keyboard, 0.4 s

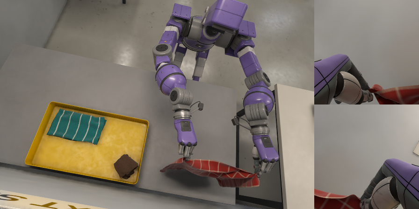R 189 679 63, 3 67 -74, 3 -74 -67, 0, tips 14 39 124, 17 49 125, 6 45 63, -10 43 55. L 455 681 14, 4 68 -73, -4 73 68, 0, tips 15 -45 124, 17 -57 126, 7 -45 63, -10 -43 56. Base. Camera 1882, 11 93 36, 99 -12 0

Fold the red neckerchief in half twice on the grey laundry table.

R> a4 f2 w13 i2 L> d5 w8 i1 q16 j1
